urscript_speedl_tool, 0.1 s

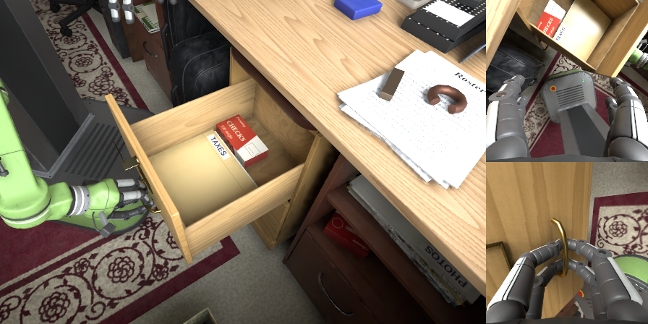R -208 667 342, 61 69 39, -58 73 -37, 0, tips 18 -7 147, 18 2 144, -18 3 144, -18 -6 146. L -196 355 655, 8 97 -23, -44 -17 -88, 126, tips 18 74 147, 18 -74 147, -18 -74 147, -18 74 147. Camera 736, 4 82 57, 100 -5 0

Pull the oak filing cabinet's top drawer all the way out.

speedl(in_tool([-0.006, 0.025, -0.026, 0.00, 0.00, 0.00]), a=5) # right
rq_move(255) # right
set_thumb([0.000, 0.000, 0.000]) # right
set_index([0.000, 0.000, 0.000]) # right
set_middle([0.000, 0.000, 0.000]) # right
set_ring([0.000, 0.000, 0.000]) # right
speedl(in_tool([0.000, 0.000, 0.000, 0.00, 0.00, 0.00]), a=5) # left
rq_move(0) # left
set_thumb([0.000, 0.000, 0.000]) # left
set_index([0.000, 0.000, 0.000]) # left
set_middle([0.000, 0.000, 0.000]) # left
set_ring([0.000, 0.000, 0.000]) # left
